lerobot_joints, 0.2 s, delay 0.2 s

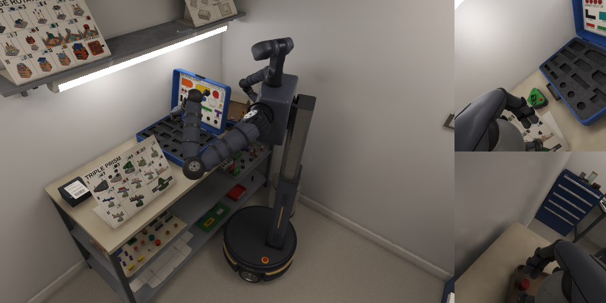R joints 45 69 -85 43 -90 92 -7, 244 -692 32, -12 -15 -98, -96 27 8, 25, tips 15 27 124, 24 68 125, 6 68 125, -10 41 66, -21 39 59. L joints 58 53 -31 133 70 -100 41, 437 202 386, 0 0 -100, -94 34 0, 21, tips 15 -29 125, 24 -65 125, 7 -65 125, -10 -41 66, -21 -39 60. Torso joints 841. Base. Camera -131 1249 1192, 24 -73 -64, -95 -32 2
{"right_j1.pos": 44.7, "right_j2.pos": 68.6, "right_j3.pos": -85.0, "right_j4.pos": 43.3, "right_j5.pos": -90.3, "right_j6.pos": 91.9, "right_j7.pos": -7.3, "right_grip.pos": 26, "right_thumb_x.pos": 15.1, "right_thumb_y.pos": 27.2, "right_thumb_z.pos": 123.6, "right_index_x.pos": 23.6, "right_index_y.pos": 67.5, "right_index_z.pos": 124.8, "right_middle_x.pos": 6.5, "right_middle_y.pos": 67.5, "right_middle_z.pos": 125.0, "right_ring_x.pos": -9.8, "right_ring_y.pos": 40.7, "right_ring_z.pos": 66.0, "right_little_x.pos": -21.1, "right_little_y.pos": 39.4, "right_little_z.pos": 59.2, "left_j1.pos": 58.1, "left_j2.pos": 53.5, "left_j3.pos": -31.0, "left_j4.pos": 133.4, "left_j5.pos": 69.6, "left_j6.pos": -100.2, "left_j7.pos": 41.0, "left_grip.pos": 22, "left_thumb_x.pos": 14.7, "left_thumb_y.pos": -28.9, "left_thumb_z.pos": 124.7, "left_index_x.pos": 23.9, "left_index_y.pos": -65.2, "left_index_z.pos": 125.5, "left_middle_x.pos": 6.8, "left_middle_y.pos": -65.5, "left_middle_z.pos": 125.0, "left_ring_x.pos": -9.8, "left_ring_y.pos": -40.7, "left_ring_z.pos": 65.7, "left_little_x.pos": -21.1, "left_little_y.pos": -39.3, "left_little_z.pos": 59.5, "t1.pos": 841.0, "forward.pos": 0.0, "left.pos": 0.0, "turn_left.pos": 0.0}

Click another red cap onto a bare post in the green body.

{"right_j1.pos": 44.0, "right_j2.pos": 67.0, "right_j3.pos": -85.2, "right_j4.pos": 40.8, "right_j5.pos": -90.0, "right_j6.pos": 91.0, "right_j7.pos": -8.2, "right_grip.pos": 17, "right_thumb_x.pos": 15.1, "right_thumb_y.pos": 30.8, "right_thumb_z.pos": 124.2, "right_index_x.pos": 23.6, "right_index_y.pos": 61.1, "right_index_z.pos": 125.2, "right_middle_x.pos": 6.5, "right_middle_y.pos": 59.7, "right_middle_z.pos": 125.4, "right_ring_x.pos": -9.9, "right_ring_y.pos": 39.7, "right_ring_z.pos": 66.4, "right_little_x.pos": -21.0, "right_little_y.pos": 38.4, "right_little_z.pos": 59.5, "left_j1.pos": 58.2, "left_j2.pos": 53.4, "left_j3.pos": -31.1, "left_j4.pos": 133.4, "left_j5.pos": 69.5, "left_j6.pos": -100.2, "left_j7.pos": 41.0, "left_grip.pos": 22, "left_thumb_x.pos": 14.6, "left_thumb_y.pos": -28.4, "left_thumb_z.pos": 124.9, "left_index_x.pos": 24.1, "left_index_y.pos": -65.6, "left_index_z.pos": 125.8, "left_middle_x.pos": 6.8, "left_middle_y.pos": -65.3, "left_middle_z.pos": 124.9, "left_ring_x.pos": -9.8, "left_ring_y.pos": -40.7, "left_ring_z.pos": 65.7, "left_little_x.pos": -21.7, "left_little_y.pos": -39.4, "left_little_z.pos": 59.0, "t1.pos": 841.0, "forward.pos": 0.0, "left.pos": 0.0, "turn_left.pos": 0.0}
